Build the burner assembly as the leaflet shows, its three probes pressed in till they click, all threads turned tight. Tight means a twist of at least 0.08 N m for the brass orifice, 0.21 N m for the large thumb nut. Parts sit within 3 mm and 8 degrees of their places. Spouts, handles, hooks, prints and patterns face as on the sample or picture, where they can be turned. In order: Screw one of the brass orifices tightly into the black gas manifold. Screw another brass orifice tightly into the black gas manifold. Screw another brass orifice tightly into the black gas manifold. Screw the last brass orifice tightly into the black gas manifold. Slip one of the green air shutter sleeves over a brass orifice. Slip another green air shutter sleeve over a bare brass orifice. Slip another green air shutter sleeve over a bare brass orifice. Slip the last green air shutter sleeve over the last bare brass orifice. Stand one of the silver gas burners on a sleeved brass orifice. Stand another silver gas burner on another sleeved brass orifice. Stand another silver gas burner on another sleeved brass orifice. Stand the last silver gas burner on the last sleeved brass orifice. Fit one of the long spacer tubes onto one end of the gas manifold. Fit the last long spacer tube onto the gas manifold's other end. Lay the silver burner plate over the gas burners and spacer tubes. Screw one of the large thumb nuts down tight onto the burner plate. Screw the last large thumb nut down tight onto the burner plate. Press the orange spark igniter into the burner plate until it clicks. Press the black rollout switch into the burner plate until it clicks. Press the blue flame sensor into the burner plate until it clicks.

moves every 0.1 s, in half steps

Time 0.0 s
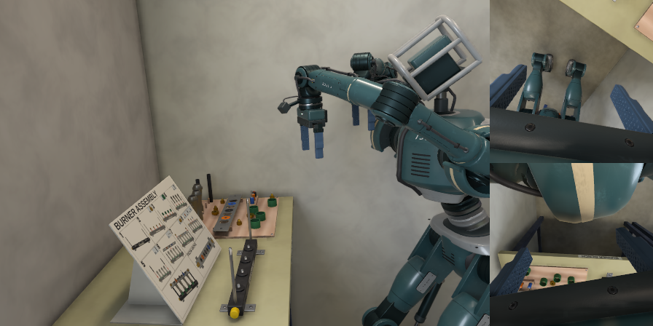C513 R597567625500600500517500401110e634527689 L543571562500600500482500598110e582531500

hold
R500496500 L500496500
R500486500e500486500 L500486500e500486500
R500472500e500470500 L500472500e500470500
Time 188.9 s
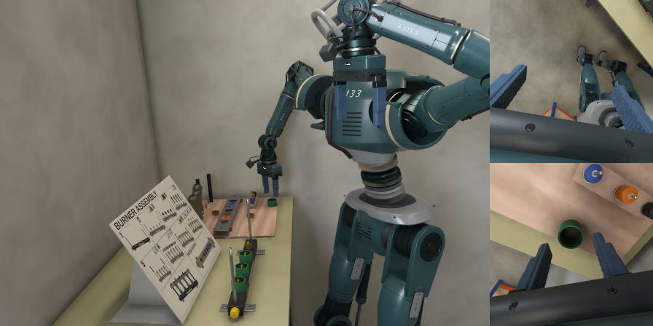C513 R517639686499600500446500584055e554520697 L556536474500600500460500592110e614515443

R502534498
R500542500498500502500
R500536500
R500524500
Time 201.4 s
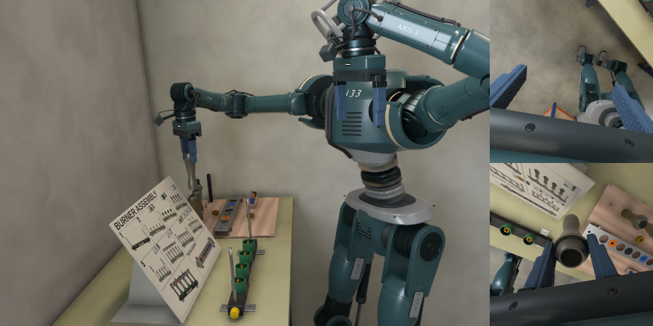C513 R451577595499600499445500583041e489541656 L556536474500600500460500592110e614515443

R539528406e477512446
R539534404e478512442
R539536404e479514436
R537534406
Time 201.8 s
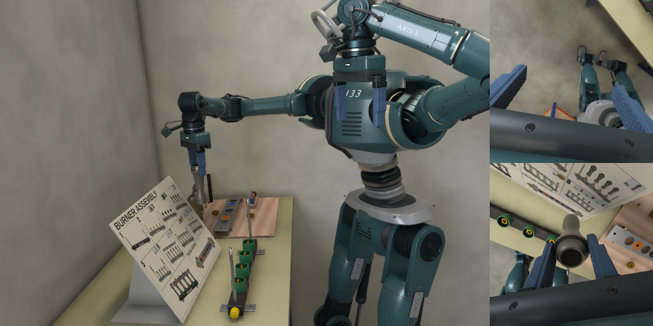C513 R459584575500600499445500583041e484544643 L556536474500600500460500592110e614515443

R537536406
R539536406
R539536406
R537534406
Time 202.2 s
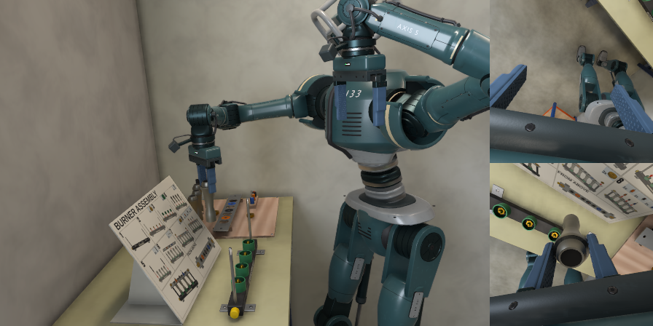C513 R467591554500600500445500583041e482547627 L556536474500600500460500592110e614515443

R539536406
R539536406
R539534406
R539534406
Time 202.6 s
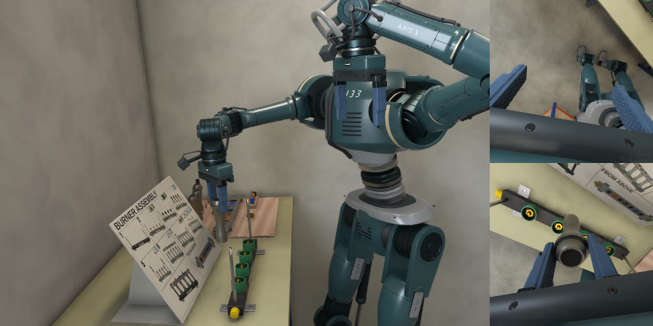C513 R475599534500600500445500583041e483551608 L556536474500600500460500592110e614515443

R539534406
R536534412
R531530423
R521526451
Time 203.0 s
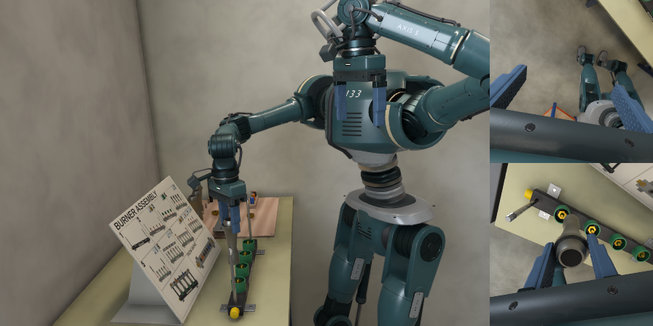C513 R483606515500600500445500583041e489553590 L556536474500600500460500592110e614515443

R509522479
R501514494
R500506498
hold
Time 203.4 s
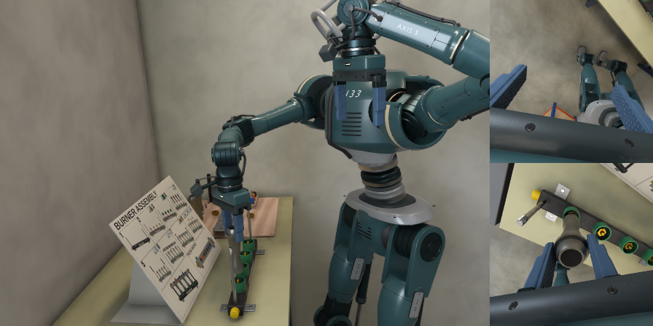C513 R484610512500600499445501583041e491555587 L555536474500600500461500592110e614515443

hold
hold
R500512502
R500526502
R500532502
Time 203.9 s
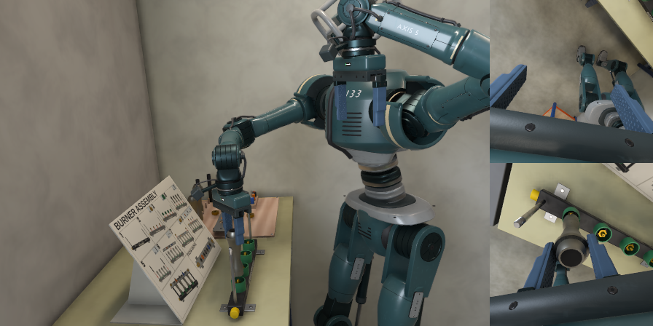C513 R484612512500600499445501583041e491556587 L556536474500600500460500592110e614515443

R500530500
R500524500
R500518500
hold
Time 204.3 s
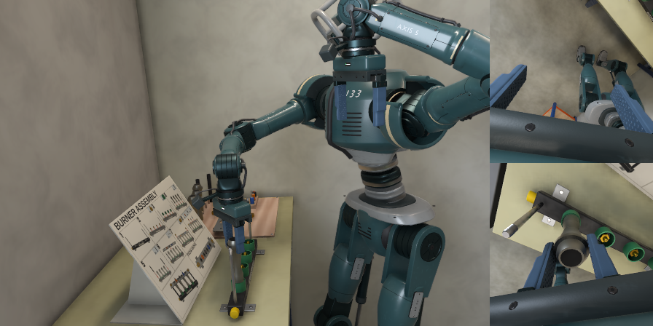C513 R484618512500600499445501583041e492559587 L556536474500600500460500592110e614515443

hold
hold
R500502500500502498513
hold
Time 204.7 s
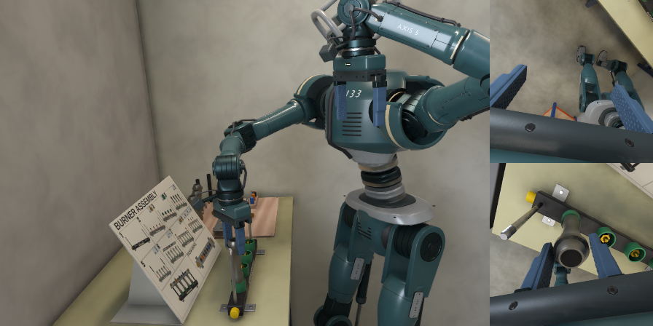C513 R484618512501600499445501584050e492559587 L556536474500600500460500592110e614515443

R500500500500500500500
R500500500
R500500500
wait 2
R500484500
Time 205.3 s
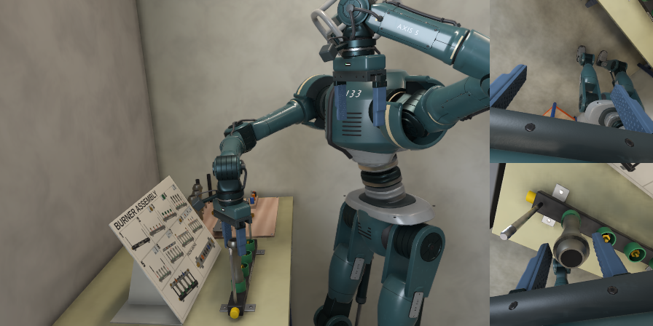C513 R484618512500600499445501584054e492559587 L556536474500600500460500592110e614515443

R500464502
R499444506
R495438515500500500505
R485454542
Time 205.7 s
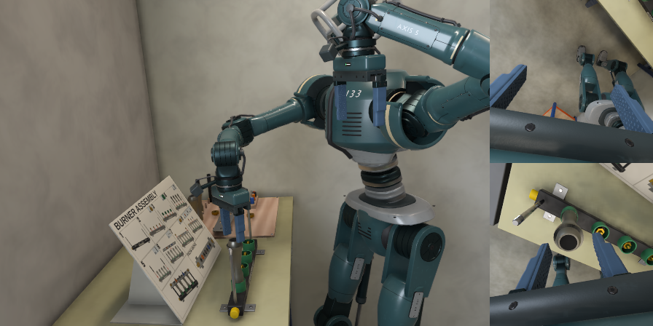C513 R484608514500600499445501584058e490554589 L556536474500600500460500592110e614515443

R476478571
R469498594
R465504603
R465506605
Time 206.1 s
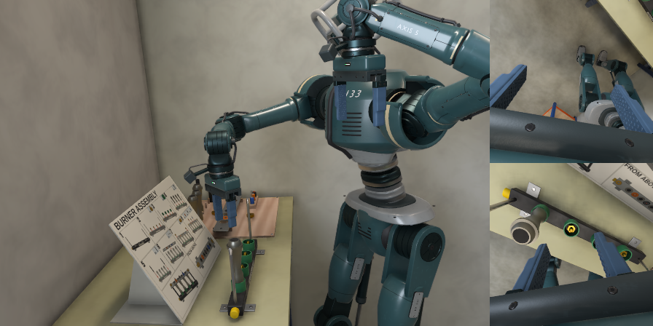C513 R478606532500600499445501584059e484554607 L555536474500600500460500592110e614515443

R467506603
R467508603
R465508605
R465506605
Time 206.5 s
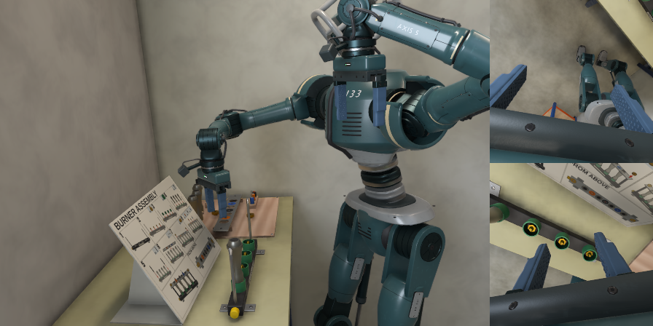C513 R470607555500600499445501584059e483554629 L556536474500600500460500592110e614515443

R465506605
R467506605
R467508605
R465506605
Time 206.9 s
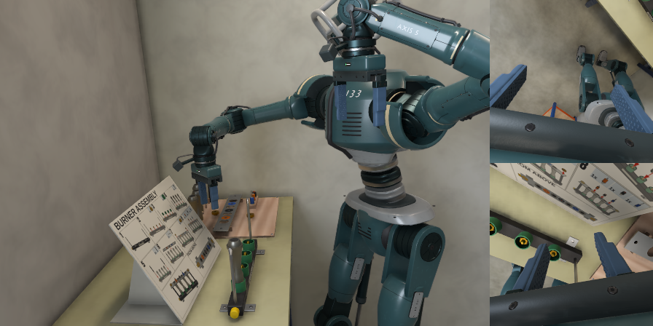C513 R464608574500600499445501584059e487553648 L556536474500600500460500592110e614515443

R465506605
R465506605500502500500
R467508605
R467508605
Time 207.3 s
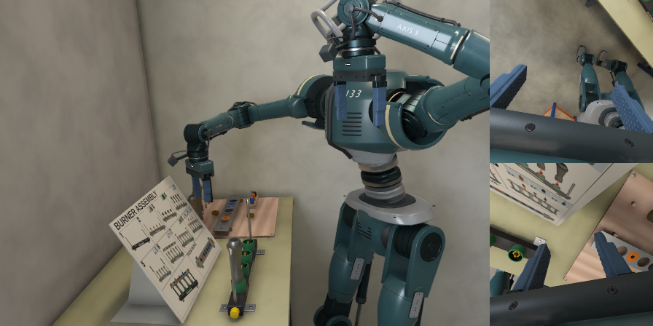C513 R456610600500600499446501584059e495552664 L556536474500600500460500592110e614515443

R467506605
R465506603
R465506603
R467506605
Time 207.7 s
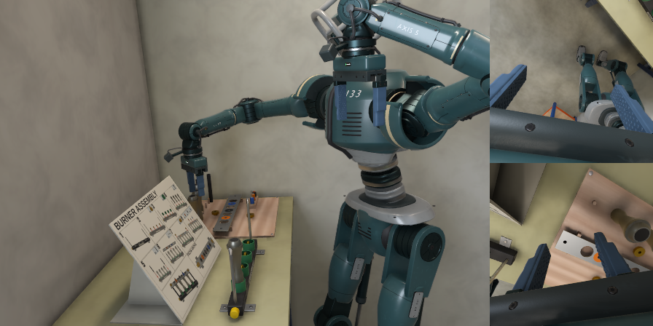C513 R449611622500600499446501584059e502550674 L556536474500600500460500592110e614515443

R467506603
R469508596
R474510584
R484516554
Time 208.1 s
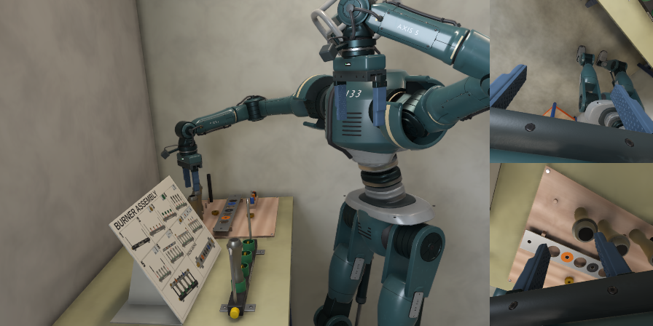C513 R442613643500600499446501584059e507548679 L556536474500600500460500592110e614515443

R493520525
R499514506
hold
hold
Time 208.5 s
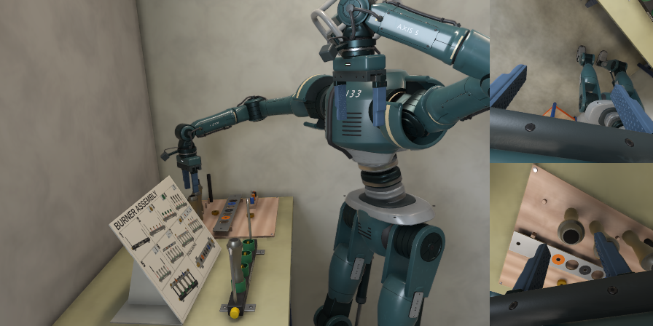C513 R441615646499600499446500584059e508549679 L556536474500600500460500592110e614515443

R500500500
R498502500
R498514500
R500528500e493500494
R500542500
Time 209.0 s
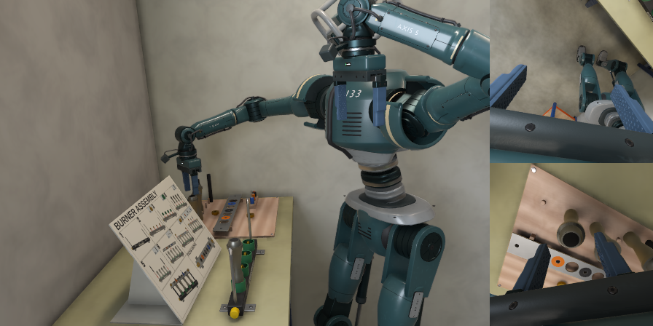C513 R441619646499600499446500584059e507549679 L556536474500600500461500592110e614515443

R498548500
R500544500
R500530500
R500518500
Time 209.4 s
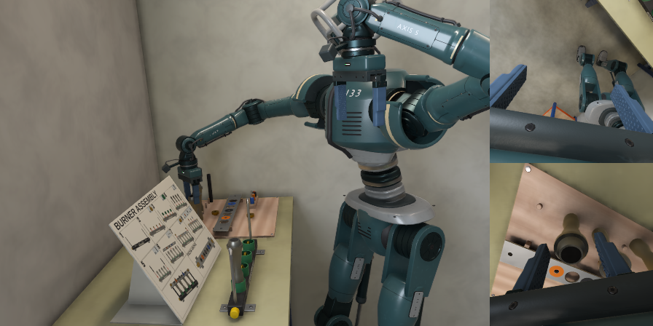C513 R441627646499600499446500584059e506551677 L555536474500600500460500592110e614515443

R500508500
hold
hold
R500500500500500500460
R500500500500500500460
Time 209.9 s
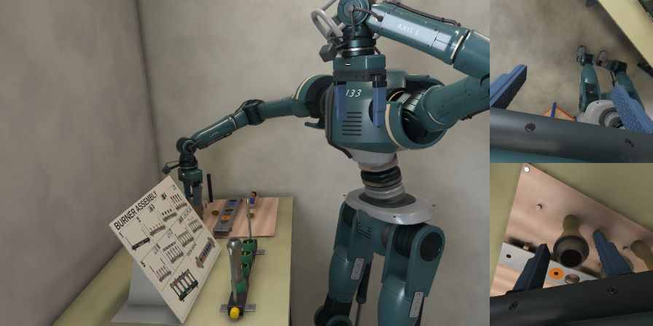C513 R441628646499600499446500584058e506552677 L556536474500600500460500592110e614515443

R500500500500500500460
R500500500500500500460
R500500500500500500460
R500500500500500500490
R500500500500500500490
R500500500500500500490
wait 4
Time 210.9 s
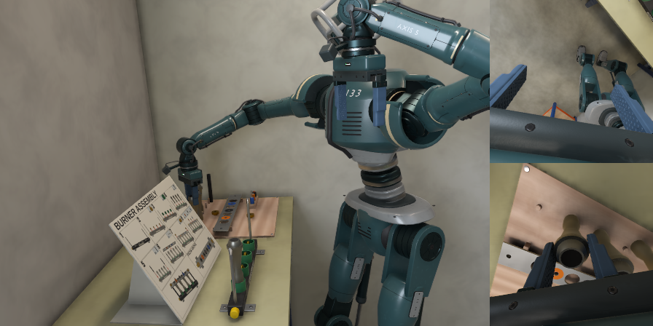C513 R441628646499600499446500584041e506552677 L556536474500600500460500592110e614515443

R500484500
R500462500
R500432498
R503408495
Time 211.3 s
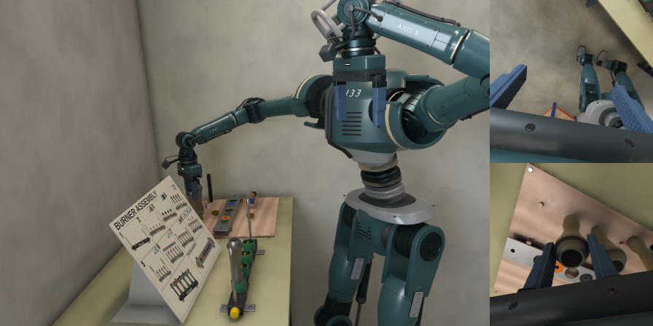C513 R441621646499600499446500584041e507550679 L555536474500600500460500592110e614515443

R509398479
R516404456
R525426432
R533450413
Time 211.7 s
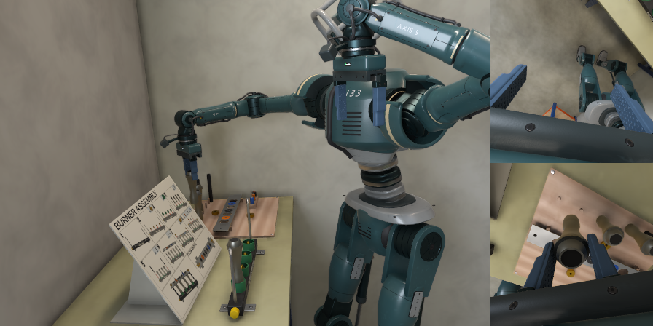C513 R444601637499600499446500584041e507546679 L556536474500600500460500592110e614515443

R540472402
R540484400
R541492398e468502467
R541494396e462500457
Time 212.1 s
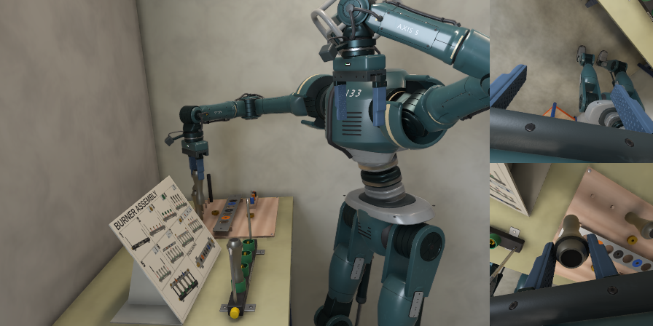C513 R453597616499600499446500584041e501546673 L556536474500600500460500592110e614515443

R541494396
R541498396
R541502396
R541508398
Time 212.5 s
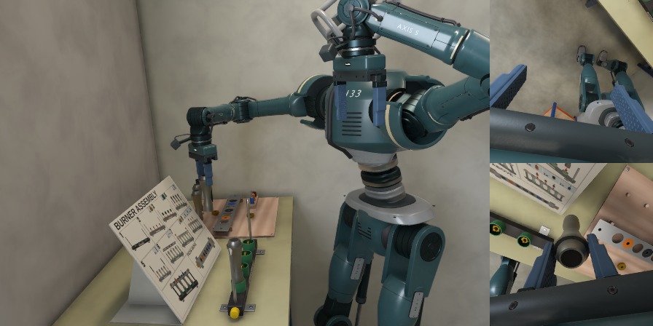C513 R462597594500600499446500584041e493548662 L556536474500600500460500592110e614515443

R541512398
R541514398
R541516398
R541518398
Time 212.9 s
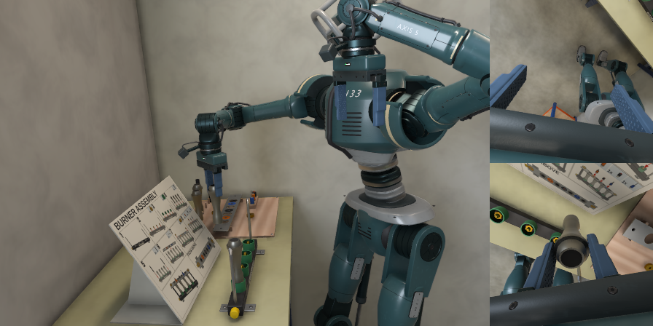C513 R470600572500600499446500584041e486551645 L556536474500600500460500592110e614515443

R541520398
R541518398
R542518399
R540518400
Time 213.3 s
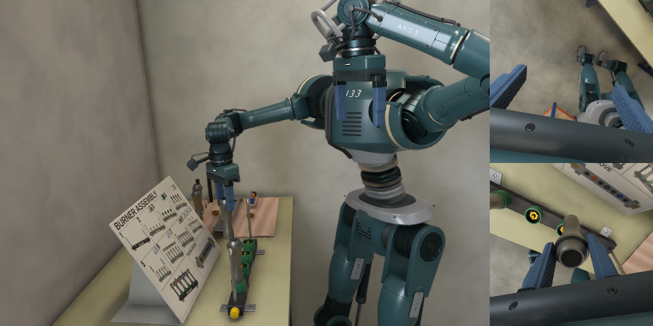C513 R479604550500600499446501584041e482554625 L556536474500600500460500592110e614515443

R537518406
R535516415
R524518446500498500500
R511518476
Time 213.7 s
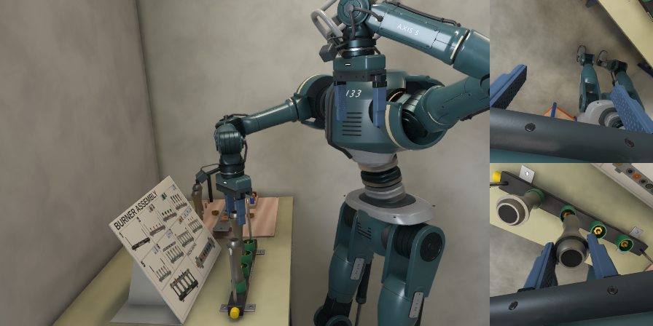C513 R486608533500600500445500584041e484557608 L556536474500600500460500592110e614515443

R501512494
R498506498
hold
hold
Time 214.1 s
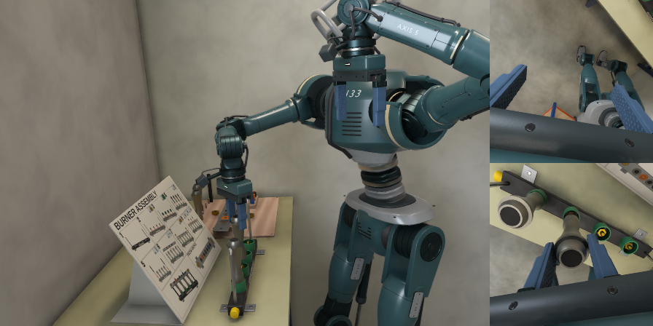C513 R486610532500600499445501584041e485557607 L556536474500600500460500592110e614515443

hold
hold
R500512502
R502526502
R502534502
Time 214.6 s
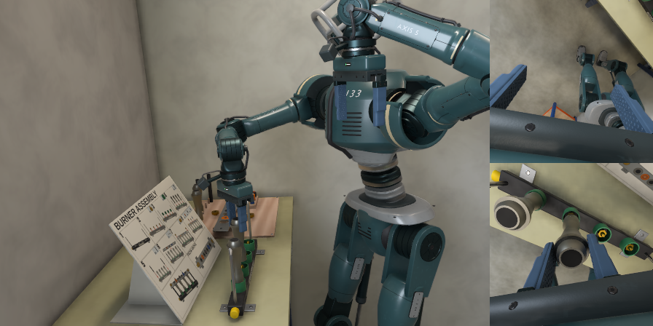C513 R486612532500600500445501584041e485559607 L556536474500600500460500592110e614515443

R500530500
R498524500
R500518500
hold
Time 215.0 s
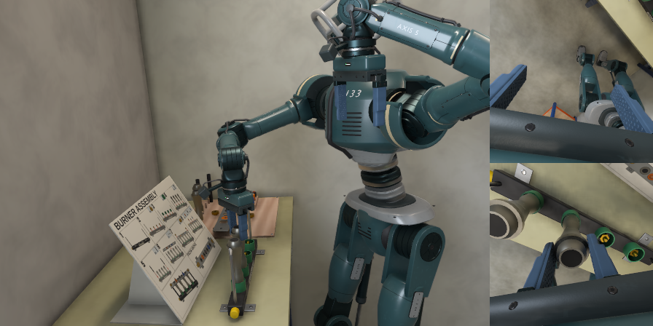C513 R486618532501600499445501584041e485561607 L556536474500600500460500592110e614515443

R500502500
hold
hold
R500502500500500500512
hold
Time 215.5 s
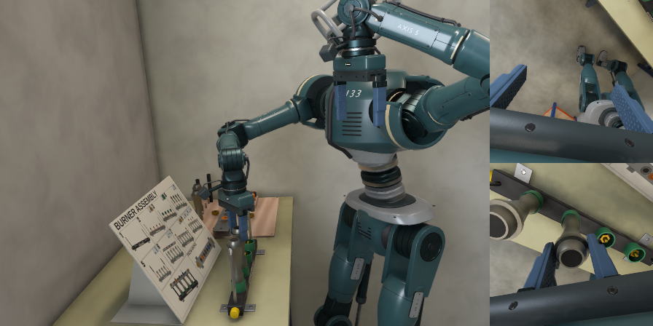C513 R486618532500600499445501584042e485561607 L556536474500600500460500592110e614515443

hold
hold
hold
hold
R500484500
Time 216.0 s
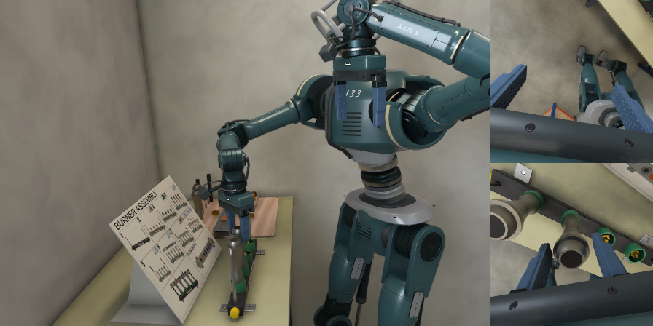C513 R486618532501600500445501584053e486562607 L556536474500600500460500592110e614515443

R500466500
R499446506
R495438515500500500505
R485452540
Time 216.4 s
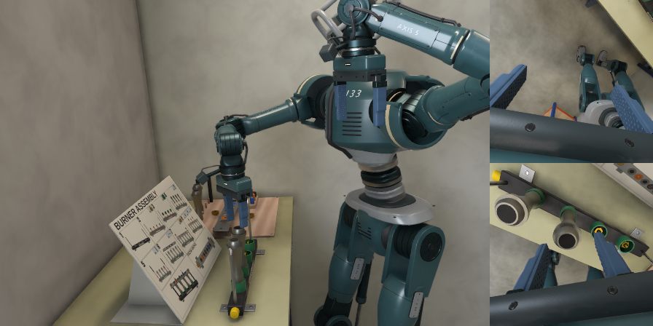C513 R486607535500600499445501584058e484557608 L556536474500600500460500592110e614515443

R477478567
R468496589
R466504599
R465506603
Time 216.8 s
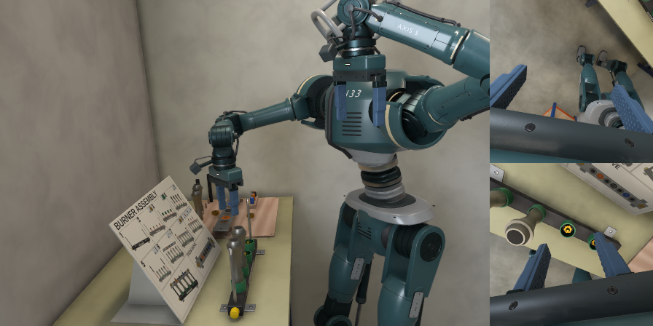C513 R479606554500600499445501584058e483555626 L556536474500600500460500592110e614515443

R465506603
R465506603e518488596
R465508603e524486595
R465508603
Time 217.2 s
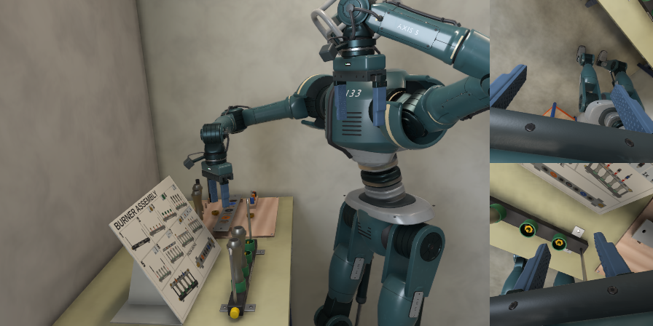C513 R472607576500600499445501584058e487553647 L556536474500600500460500592110e614515443

R465508603
R465506603
R466506601500502500500
R465506603
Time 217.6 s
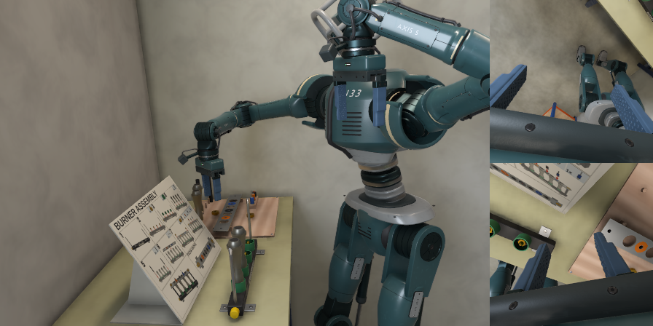C513 R465609598500600499446501584058e495551664 L556536474500600500460500592110e614515443

R465506603
R465506603
R466506601
R466506601
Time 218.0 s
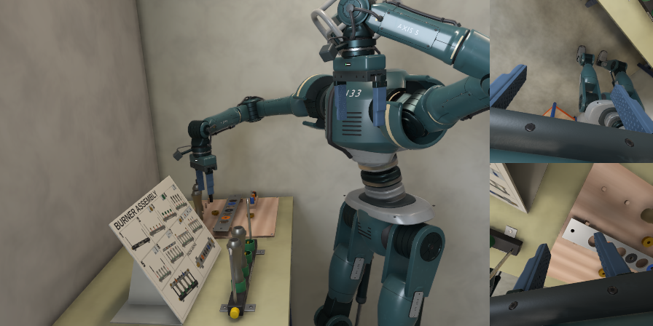C513 R457610620500600499446501584058e504549676 L556536474500600500460500592110e614515443

R468506601
R467508603
R465508603
R466506601
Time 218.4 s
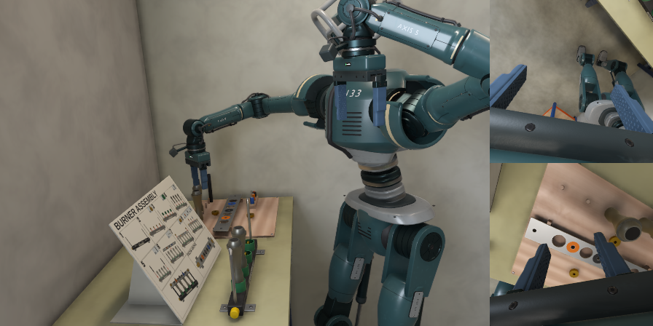C513 R451611639500600499446501584058e511547683 L556536474500600500460500592110e614515443

R466506599
R469508594
R474508582
R483514551
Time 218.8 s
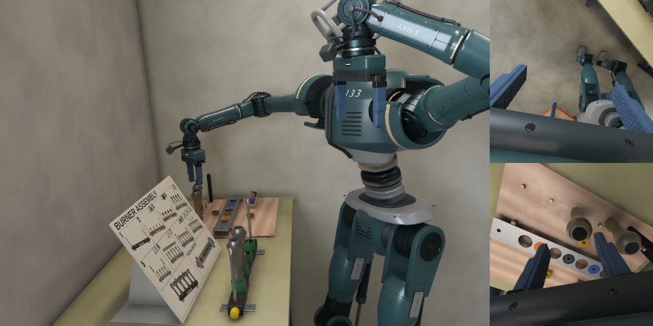C513 R444613661499600499446500584058e514546685 L556536474500600500460500592110e614515443

R491520523
R499516504
R500506500
hold
R500500500
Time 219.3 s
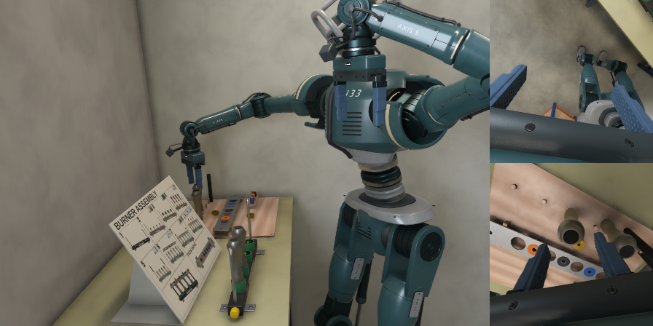C513 R443615662499600500446500584058e513547684 L556536474500600500460500592110e614515443

R500502500
R500514500
R500528500
R500542500e493504494
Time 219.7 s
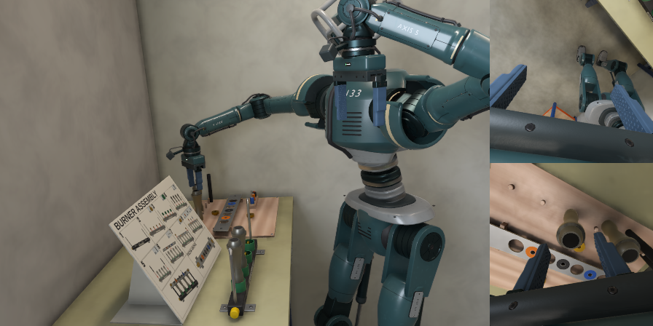C513 R443619662499600500446500584058e513547684 L556536474500600500460500592110e614515443

R498548498e490506492
R498542498
R500532500
R500518500
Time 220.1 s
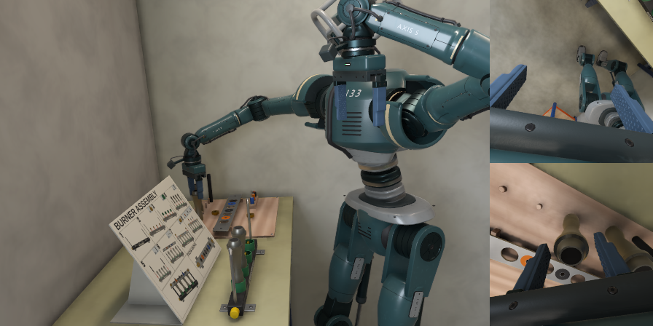C513 R443628662499600499446500584058e511549682 L556536474500600500460500592110e614515443

R500508500
hold
hold
R500500500500500500460
R500500500500500500460
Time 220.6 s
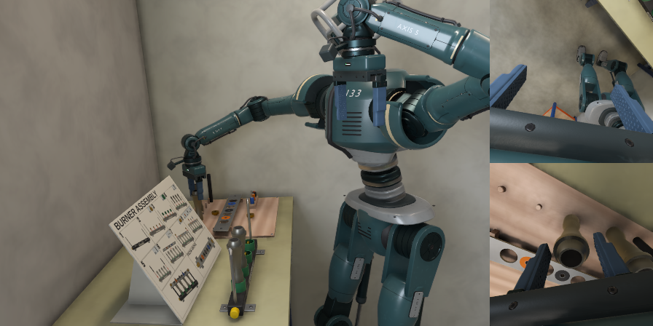C513 R443628662499600499446500584052e511549682 L556536474500600500460500592110e614515443

R500500500500500500460
R500500500500500500460
R500500500500500500490
R500500500500500500490
R500500500500500500490
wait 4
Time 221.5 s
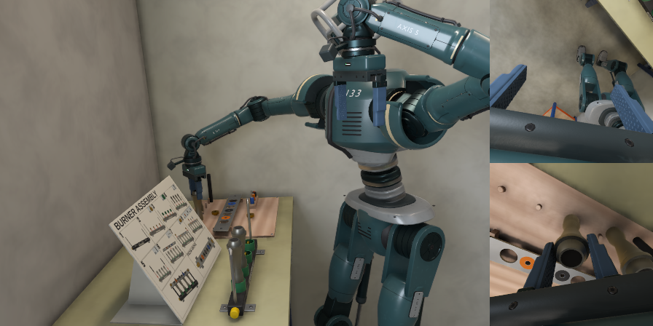C513 R443628662499600500446500584041e511549682 L556536474500600500460500592110e614515443

R500484500
R503468497
R509452479
R518446457
